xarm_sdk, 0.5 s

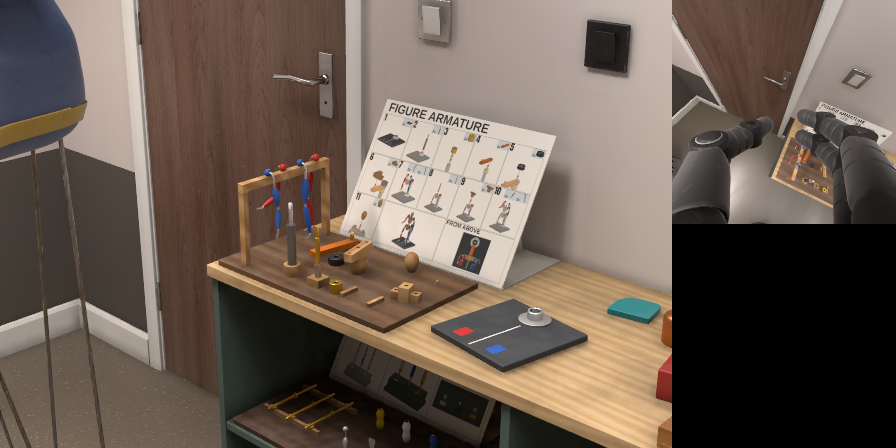R 702 142 615, 75 9 -66, 21 -97 11, 30, tips 0 -26 176, 15 26 178, -15 26 178. Base. Camera -769 -1289 825, 75 56 -35, 60 -80 -1
arm.set_servo_cartesian([702.3, 142.2, 615.1, 170.4, -48.1, 19.5])
arm.set_gripper_position(166)
arm.move_thumb(0.0, -25.7, 175.7)
arm.move_index(15.2, 26.5, 177.5)
arm.move_middle(-15.2, 26.5, 177.5)
base.move(0.0, 0.0, 0.0)

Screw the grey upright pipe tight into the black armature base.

arm.set_servo_cartesian([697.6, 82.5, 507.0, 173.9, -42.0, 15.9])
arm.set_gripper_position(74)
arm.move_thumb(0.0, -24.5, 176.2)
arm.move_index(15.2, 22.2, 178.0)
arm.move_middle(-15.2, 22.2, 178.0)
base.move(0.0, -0.1, 0.0)
